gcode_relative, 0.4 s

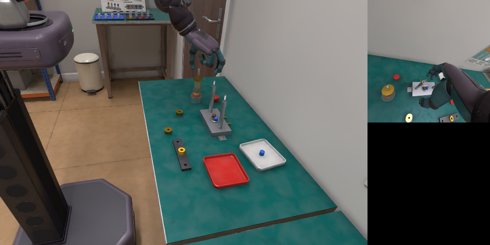R 554 0 188, 7 13 -99, 88 -47 0, 61, tips 15 9 124, 23 84 125, 6 84 125, -10 40 66, -22 39 59. Base. Camera 306 -677 485, 21 78 -59, 97 -23 5

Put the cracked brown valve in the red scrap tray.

G91 G1 X12.0 Y-27.1 Z0.7 A-5.7 B2.9 C10.2 S60.9
